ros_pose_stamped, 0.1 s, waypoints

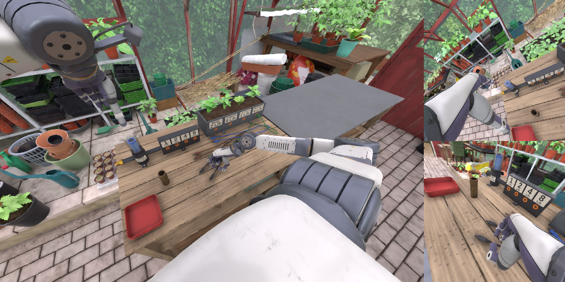R 385 -305 840, -17 39 -91, 92 39 0, 6, tips 18 31 106, 18 63 108, 6 43 74, -10 40 66, -22 39 59. L 518 -52 1228, 0 0 -100, -100 0 0, 96, tips 15 12 123, 21 -106 124, 4 -106 125, -13 -107 122, -28 -104 102. Base. Camera 111 -50 1452, 52 -43 -74, -63 -77 0
right_pose: {position: {x: 0.3848, y: -0.3050, z: 0.8396}, orientation: {x: -0.540, y: -0.813, z: -0.119, w: 0.182}}
right_gripper: {position: 0.0065}
right_thumb: {thumb_x: 0.0175, thumb_y: 0.0314, thumb_z: 0.1062}
right_index: {index_x: 0.0178, index_y: 0.0625, index_z: 0.1077}
right_middle: {middle_x: 0.0064, middle_y: 0.0433, middle_z: 0.0744}
right_ring: {ring_x: -0.0098, ring_y: 0.0400, ring_z: 0.0663}
right_little: {little_x: -0.0216, little_y: 0.0391, little_z: 0.0593}
left_pose: {position: {x: 0.5182, y: -0.0519, z: 1.2284}, orientation: {x: -0.707, y: 0.707, z: 0.000, w: 0.000}}
left_gripper: {position: 0.0960}
left_thumb: {thumb_x: 0.0150, thumb_y: 0.0120, thumb_z: 0.1231}
left_index: {index_x: 0.0211, index_y: -0.1057, index_z: 0.1242}
left_middle: {middle_x: 0.0040, middle_y: -0.1062, middle_z: 0.1253}
left_ring: {ring_x: -0.0126, ring_y: -0.1069, ring_z: 0.1215}
left_little: {little_x: -0.0282, little_y: -0.1044, little_z: 0.1022}
base: {forward: 0.0000, left: 0.0000, turn_left: 0.000}

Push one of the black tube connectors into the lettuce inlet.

right_pose: {position: {x: 0.3834, y: -0.2909, z: 0.8146}, orientation: {x: -0.544, y: -0.810, z: -0.121, w: 0.182}}
right_gripper: {position: 0.0064}
right_thumb: {thumb_x: 0.0172, thumb_y: 0.0311, thumb_z: 0.1068}
right_index: {index_x: 0.0175, index_y: 0.0627, index_z: 0.1077}
right_middle: {middle_x: 0.0063, middle_y: 0.0433, middle_z: 0.0745}
right_ring: {ring_x: -0.0098, ring_y: 0.0400, ring_z: 0.0664}
right_little: {little_x: -0.0213, little_y: 0.0397, little_z: 0.0586}
left_pose: {position: {x: 0.5183, y: -0.0523, z: 1.2289}, orientation: {x: -0.707, y: 0.707, z: 0.000, w: 0.000}}
base: {forward: 0.0000, left: 0.0001, turn_left: 0.001}
